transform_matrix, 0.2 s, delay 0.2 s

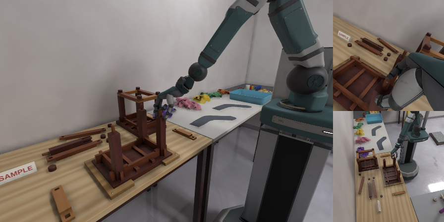R 395 -416 1019, 41 5 -91, 12 -99 -1, 24, tips 15 20 124, 15 74 125, 6 43 74. Base. Camera 834 73 1267, -66 -68 -33, -72 69 0
matrix: 0.906 0.116 0.407 0.395 0.104 -0.993 0.052 -0.416 0.410 -0.005 -0.912 1.019; gripper: 0.024; thumb: 0.015 0.020 0.124; index: 0.015 0.074 0.125; middle: 0.006 0.043 0.074
base: 0.000 0.000 0.000

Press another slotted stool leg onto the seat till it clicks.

matrix: 0.912 0.348 0.218 0.397 0.345 -0.937 0.055 -0.416 0.223 0.025 -0.975 1.024; index: 0.015 0.073 0.125; middle: 0.006 0.043 0.073
